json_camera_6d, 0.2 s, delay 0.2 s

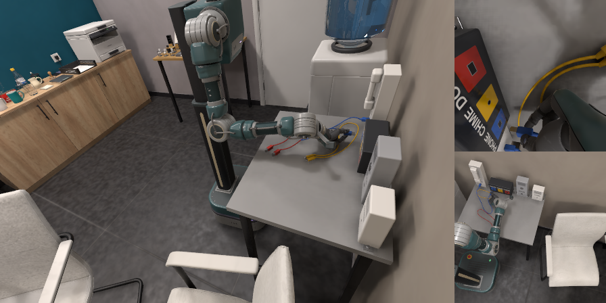R 453 -69 856, 92 -33 22, 8 71 70, 0, tips 14 37 124, 16 59 125, 7 45 63, -10 43 56, -22 41 51. Base. Camera 624, -17 -75 -64
{"arm": {"position": [0.453, -0.069, 0.856], "rotation": [0.390, 0.626, -0.675, 0.083, 0.706, 0.703], "gripper": 0.000, "thumb": [0.014, 0.037, 0.124], "index": [0.016, 0.059, 0.125], "middle": [0.007, 0.045, 0.063], "ring": [-0.010, 0.043, 0.056], "little": [-0.022, 0.041, 0.051]}, "base": [0.000, 0.000, 0.000]}

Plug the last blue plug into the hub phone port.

{"arm": {"position": [0.466, -0.061, 0.853], "rotation": [0.393, 0.625, -0.675, 0.074, 0.710, 0.700], "gripper": 0.000, "thumb": [0.020, 0.067, 0.110], "index": [0.022, 0.029, 0.110], "middle": [0.007, 0.045, 0.063], "ring": [-0.010, 0.043, 0.056], "little": [-0.022, 0.041, 0.052]}, "base": [0.000, 0.000, 0.000]}
